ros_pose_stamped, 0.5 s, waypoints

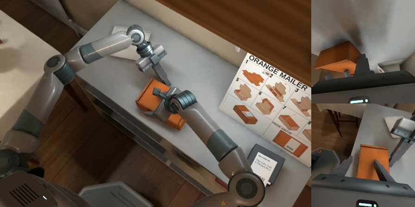R 588 38 82, -3 58 -82, 100 6 1, 84. L 716 62 42, -13 -66 -74, 98 -20 0, 0. Base. Camera 263 -349 1263, 26 30 -92, 60 -80 -9
right_pose: {position: {x: 0.5878, y: 0.0382, z: 0.0817}, orientation: {x: -0.653, y: -0.694, z: -0.210, w: 0.218}}
right_gripper: {position: 0.0836}
left_pose: {position: {x: 0.7157, y: 0.0619, z: 0.0417}, orientation: {x: 0.722, y: 0.591, z: -0.277, w: 0.228}}
left_gripper: {position: 0.0000}
base: {forward: 0.0000, left: 0.0000, turn_left: 0.000}

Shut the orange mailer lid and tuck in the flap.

right_pose: {position: {x: 0.5832, y: 0.0058, z: 0.1059}, orientation: {x: -0.650, y: -0.701, z: -0.229, w: 0.184}}
right_gripper: {position: 0.0835}
left_pose: {position: {x: 0.7250, y: 0.0677, z: 0.0776}, orientation: {x: 0.716, y: 0.602, z: -0.270, w: 0.226}}
base: {forward: -0.0001, left: 0.0000, turn_left: 0.000}
